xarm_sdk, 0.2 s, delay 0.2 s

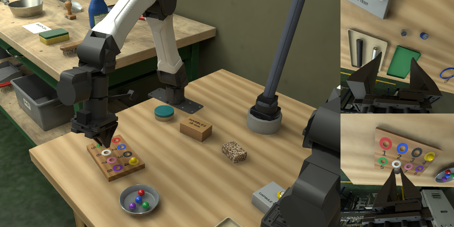R 410 -241 47, 20 4 -98, -20 98 0, 15. L 397 294 111, -2 -2 -100, -1 100 -2, 75. Camera 855 367 599, -64 -55 -53, -66 76 0
right.set_servo_cartesian([410.0, -241.0, 47.0, 179.8, 11.9, -168.6])
right.set_gripper_position(166)
left.set_servo_cartesian([396.5, 294.2, 111.0, -179.1, -1.4, -179.5])
left.set_gripper_position(850)

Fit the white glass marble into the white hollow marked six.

right.set_servo_cartesian([409.5, -241.1, 39.9, 179.8, 10.8, -168.6])
right.set_gripper_position(144)
left.set_servo_cartesian([396.5, 294.1, 111.1, -179.1, -1.4, -179.5])
